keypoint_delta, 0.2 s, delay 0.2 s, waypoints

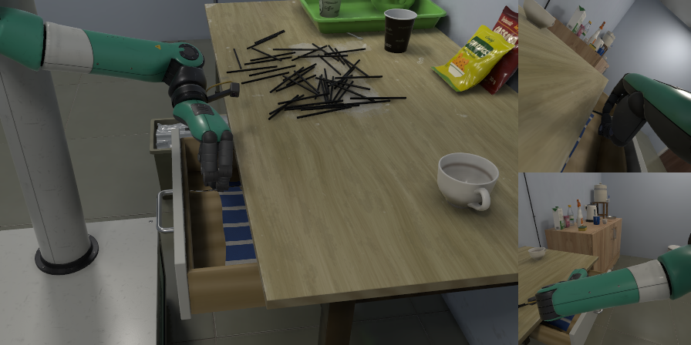R -71 551 751, 7 86 -50, 30 -50 -81, 0, tips 24 46 133, 28 65 135, 9 55 83. Camera 1255, 0 56 83, 100 0 0

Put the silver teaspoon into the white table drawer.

R496511482529511539522516535t501503499i500499500m500500499
